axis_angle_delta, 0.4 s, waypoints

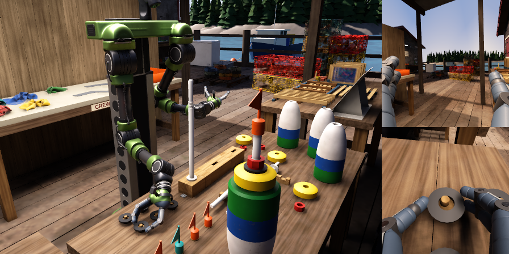R 476 -509 23, -4 -85 -53, -98 -5 17, 47, tips 0 -32 146, 12 30 146, -12 33 147. L 178 440 312, -39 84 38, 88 46 -12, 126, tips 0 75 145, 12 -74 147, -12 -74 147. Base. Camera 1177 -1096 726, -58 74 -34, 79 62 -1

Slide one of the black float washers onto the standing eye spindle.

right position: 0.0 0.0 0.2; gripper: 2.9; thumb: 0.0 1.0 -0.3; index: 0.0 -0.6 -0.1; middle: 0.0 -1.0 -0.1
left position: 0.0 0.1 0.1; rotation: 0.04 1.00 -0.01 0.5
base: -0.1 -0.1 0.0
